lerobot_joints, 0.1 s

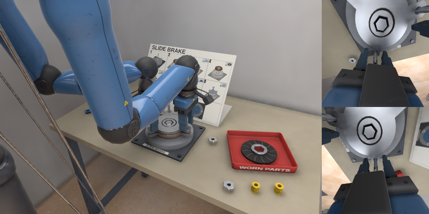R joints -5 2 99 0 -101 -93, 448 -187 85, 0 0 -100, 99 13 0, 41. L joints -46 9 90 0 -99 24, 368 -84 84, 0 0 -100, -39 -92 0, 41. Torso joints 830. Base. Camera -140 -574 586, 65 56 -52, 63 -77 -4
{"right_j1.pos": -4.5, "right_j2.pos": 1.8, "right_j3.pos": 99.4, "right_j4.pos": -0.2, "right_j5.pos": -100.9, "right_j6.pos": -92.8, "right_grip.pos": 44, "left_j1.pos": -46.2, "left_j2.pos": 9.4, "left_j3.pos": 89.9, "left_j4.pos": -0.1, "left_j5.pos": -99.2, "left_j6.pos": 23.5, "left_grip.pos": 44, "t1.pos": 830.3, "forward.pos": 0.0, "left.pos": 0.0, "turn_left.pos": 0.0}

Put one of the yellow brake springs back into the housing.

{"right_j1.pos": -4.5, "right_j2.pos": 2.5, "right_j3.pos": 103.4, "right_j4.pos": -0.1, "right_j5.pos": -105.8, "right_j6.pos": -92.9, "right_grip.pos": 40, "left_j1.pos": -46.2, "left_j2.pos": 9.9, "left_j3.pos": 94.0, "left_j4.pos": -0.1, "left_j5.pos": -104.0, "left_j6.pos": 23.5, "left_grip.pos": 40, "t1.pos": 830.3, "forward.pos": 0.1, "left.pos": 0.1, "turn_left.pos": 0.0}
